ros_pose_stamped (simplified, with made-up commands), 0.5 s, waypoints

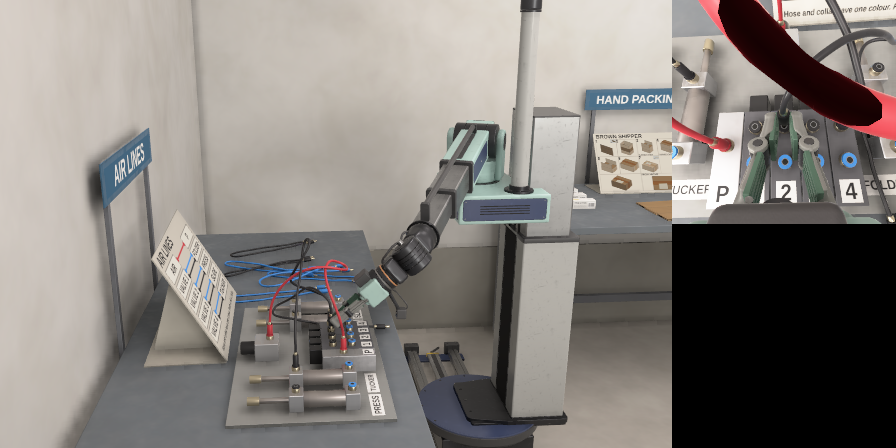R 548 717 918, 76 0 -65, 0 -100 0, 12. Base. Camera 632 2211 1591, -5 -96 -28, -100 6 -1
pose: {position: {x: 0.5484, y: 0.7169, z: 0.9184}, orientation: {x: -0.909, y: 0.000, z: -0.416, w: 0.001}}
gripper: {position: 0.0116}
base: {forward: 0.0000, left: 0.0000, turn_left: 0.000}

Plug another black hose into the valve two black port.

pose: {position: {x: 0.5480, y: 0.7177, z: 0.9048}, orientation: {x: -0.906, y: 0.000, z: -0.423, w: 0.001}}
gripper: {position: 0.0002}
base: {forward: 0.0000, left: -0.0001, turn_left: 0.000}
